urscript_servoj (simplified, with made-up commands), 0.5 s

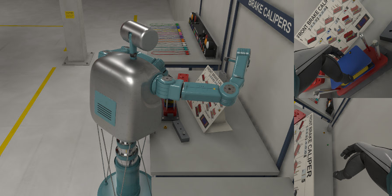R joints 92 62 -60 86 78 -78 11, 578 -393 318, 0 0 -100, 98 17 0, 59, tips 15 10 125, 24 84 125, 6 84 125. L joints 83 27 -90 119 51 -68 50, 411 -2 120, -5 5 -100, -69 72 7, 71, tips 14 -3 124, 24 -89 126, 6 -89 125. Torso joints 300. Base. Camera -858 -985 1074, 62 58 -53, 69 -72 1
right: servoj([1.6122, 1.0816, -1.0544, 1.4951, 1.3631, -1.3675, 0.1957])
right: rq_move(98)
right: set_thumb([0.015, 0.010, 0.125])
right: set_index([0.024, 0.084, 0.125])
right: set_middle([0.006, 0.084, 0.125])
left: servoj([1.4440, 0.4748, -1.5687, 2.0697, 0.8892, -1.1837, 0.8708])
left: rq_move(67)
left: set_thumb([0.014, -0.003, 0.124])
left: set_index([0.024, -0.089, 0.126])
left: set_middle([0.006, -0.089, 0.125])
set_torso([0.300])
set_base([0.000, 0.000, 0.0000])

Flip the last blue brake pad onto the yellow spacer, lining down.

right: rq_move(99)
right: set_middle([0.007, 0.084, 0.125])
left: servoj([1.4482, 0.4753, -1.5666, 2.0714, 0.8996, -1.1903, 0.8694])
left: rq_move(62)
left: set_thumb([0.014, -0.002, 0.124])
left: set_index([0.024, -0.091, 0.126])
left: set_middle([0.007, -0.091, 0.125])
